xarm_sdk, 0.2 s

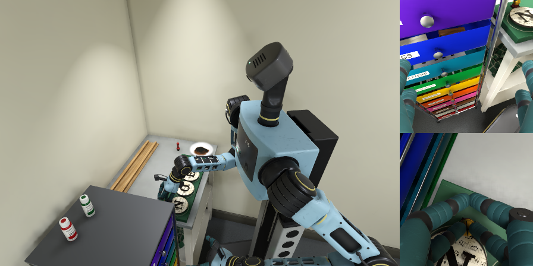R 432 -138 73, 47 1 -88, 0 -100 -1, 0, tips 19 -3 130, 19 9 131, -19 11 130, -19 -8 131. L 295 181 112, 63 -58 -52, -68 -74 -1, 112, tips 19 66 131, 19 -66 131, -19 -66 131, -19 66 131. Base. Camera 362 590 939, -12 -81 -57, -99 14 0
right.set_servo_cartesian([432.1, -137.6, 73.3, -179.5, -28.1, -0.2])
right.set_gripper_position(0)
right.move_thumb(18.6, -2.7, 130.3)
right.move_index(18.6, 9.4, 130.6)
right.move_middle(-18.6, 10.5, 130.1)
right.move_ring(-18.6, -8.2, 130.6)
left.set_servo_cartesian([295.4, 180.7, 111.8, -179.1, -58.7, -43.4])
left.set_gripper_position(850)
left.move_thumb(18.6, 66.1, 131.0)
left.move_index(18.6, -66.1, 131.0)
left.move_middle(-18.6, -66.1, 131.0)
left.move_ring(-18.6, 66.1, 131.0)
base.move(0.0, 0.0, 0.0)

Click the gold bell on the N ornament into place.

right.set_servo_cartesian([431.9, -139.4, 84.8, -179.6, -28.2, 0.0])
right.move_thumb(18.6, -0.8, 129.8)
right.move_index(18.6, 5.5, 129.5)
right.move_middle(-18.6, 8.0, 129.5)
right.move_ring(-18.6, -4.2, 129.4)
left.set_servo_cartesian([295.8, 180.4, 112.1, -179.0, -58.7, -43.5])
